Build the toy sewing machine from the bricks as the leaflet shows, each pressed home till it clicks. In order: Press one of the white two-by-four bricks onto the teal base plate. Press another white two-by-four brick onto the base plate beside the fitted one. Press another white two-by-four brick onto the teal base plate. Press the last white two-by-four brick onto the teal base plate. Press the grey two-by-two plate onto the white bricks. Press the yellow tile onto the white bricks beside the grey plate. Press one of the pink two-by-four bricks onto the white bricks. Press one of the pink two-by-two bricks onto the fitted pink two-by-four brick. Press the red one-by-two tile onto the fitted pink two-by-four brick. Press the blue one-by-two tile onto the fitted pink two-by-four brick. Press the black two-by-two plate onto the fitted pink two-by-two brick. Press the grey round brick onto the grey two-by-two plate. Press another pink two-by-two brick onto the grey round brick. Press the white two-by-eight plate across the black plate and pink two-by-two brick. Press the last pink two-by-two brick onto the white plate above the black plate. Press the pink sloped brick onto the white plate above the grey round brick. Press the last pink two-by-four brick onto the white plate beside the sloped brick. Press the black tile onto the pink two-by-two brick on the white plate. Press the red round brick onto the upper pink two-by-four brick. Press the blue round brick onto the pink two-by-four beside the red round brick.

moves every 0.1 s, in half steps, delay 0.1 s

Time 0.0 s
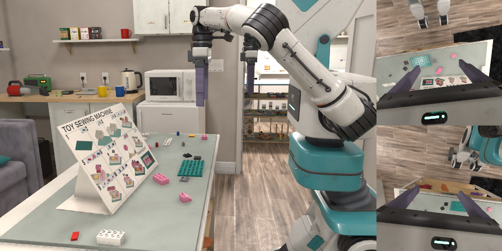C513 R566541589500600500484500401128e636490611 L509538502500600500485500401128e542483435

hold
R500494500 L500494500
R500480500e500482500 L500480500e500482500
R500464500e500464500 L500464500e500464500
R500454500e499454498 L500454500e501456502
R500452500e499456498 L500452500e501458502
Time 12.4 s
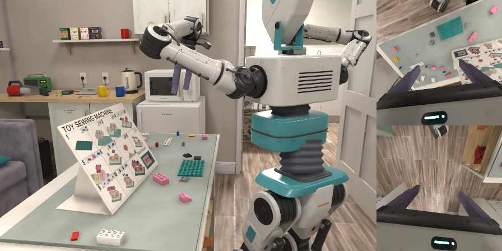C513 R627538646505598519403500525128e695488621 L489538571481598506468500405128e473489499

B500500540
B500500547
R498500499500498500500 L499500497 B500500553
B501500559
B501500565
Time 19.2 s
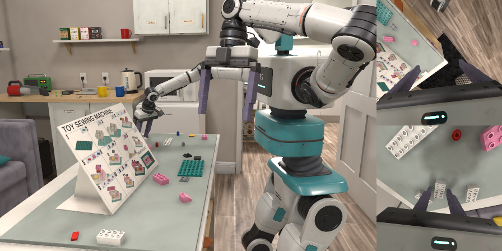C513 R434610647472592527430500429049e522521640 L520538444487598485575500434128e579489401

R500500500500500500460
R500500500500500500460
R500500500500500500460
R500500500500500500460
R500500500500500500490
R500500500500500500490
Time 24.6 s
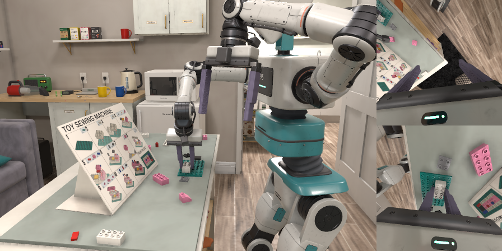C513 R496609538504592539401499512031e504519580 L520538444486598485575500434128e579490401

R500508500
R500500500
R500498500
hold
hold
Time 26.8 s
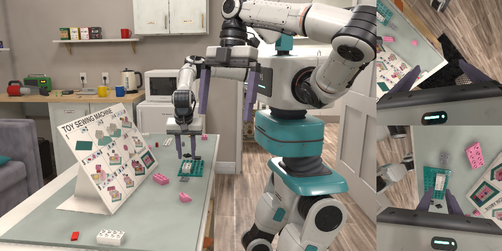C513 R496598538504592538401499512041e505513582 L520538444487598485575500434128e579489401

B500500526
R500500498 L502500498 B500500544
B500500556
L502500498 B500500561
B500500559
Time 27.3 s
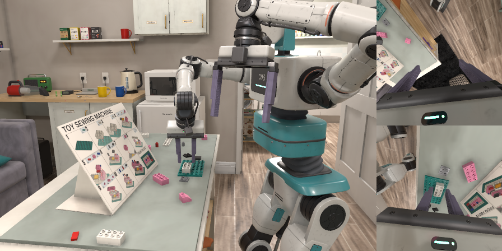C513 R496598520498592539400500496041e497513566 L535538431489598483585500447128e601490399

R500500500 B500500550
B500500535
B500500516
R499500504 L497500504
hold
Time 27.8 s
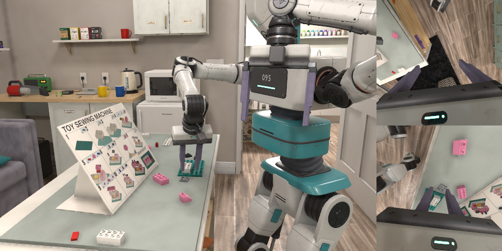C513 R498598509494592538401499485041e494513554 L547538425491598482590500457128e616490400

L498500500
R500500498
hold
hold
hold
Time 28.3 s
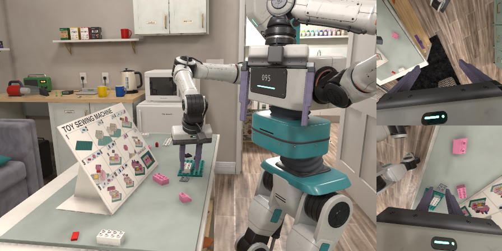C513 R498598509494592538401499485041e494513555 L546538425491598482590500457128e615490400

R492490519500500500540
R483478544
R472476570
R464482589
R460488600
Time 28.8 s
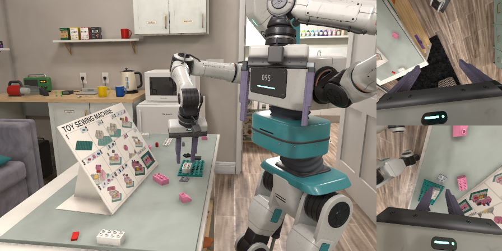C513 R491593526493592537401499485074e491509569 L546538425491598482590500457128e615490400

R457490602502502500500
R457492602
R457494602
R459496604e514492595
R459498604500502500500e520494592
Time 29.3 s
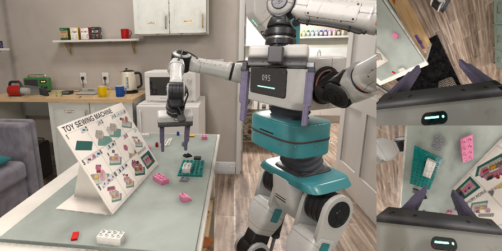C513 R479592554494592538401499486081e492507597 L546538425491598482590500457128e615490400

R457498602
R457498602
R459498604
R459500604502502500500
R457500602
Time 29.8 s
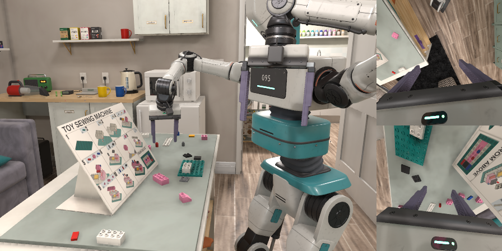C513 R469592579494593537401499487081e500509621 L546537425491598482590500457128e615490400

R457502602e537506558
R457502602
R457502602502502500500
R459504604
R457504604
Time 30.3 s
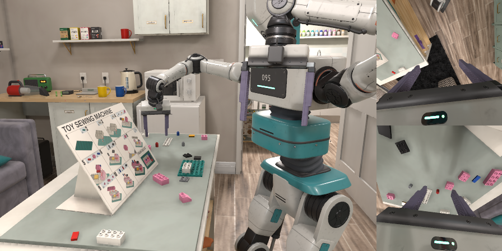C513 R457592610495592538401500488081e510513635 L546538425491598482590500457128e615490400

R457506602
R458506600
R457508602502502500500
R459510602
R457510602
